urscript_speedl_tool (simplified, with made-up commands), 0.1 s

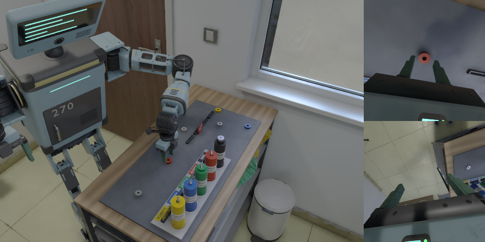R -505 667 577, 7 100 -6, 59 0 81, 110. L -63 979 926, 0 100 0, 51 0 86, 46. Base. Camera 1025, 0 64 77, 100 0 0

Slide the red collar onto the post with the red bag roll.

right: speedl(in_tool([0.000, 0.000, 0.000, 0.00, 0.00, 0.00]), a=5)
right: rq_move(0)
left: speedl(in_tool([0.001, 0.000, 0.035, 0.00, 0.00, 0.00]), a=5)
left: rq_move(148)
set_base([0.000, 0.000, 0.00])
